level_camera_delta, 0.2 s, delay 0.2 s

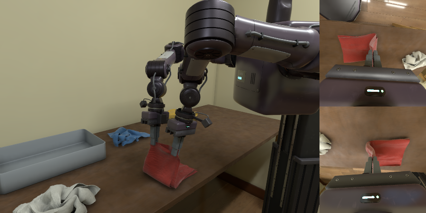R -15 339 765, -3 98 -20, 71 16 69, 3. L 63 341 684, -20 98 -3, -71 -16 -69, 3. Base. Camera 1271, 0 25 97, 100 -2 0

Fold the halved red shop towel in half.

R534534536493498506498 L534534536495499508498 B500500500
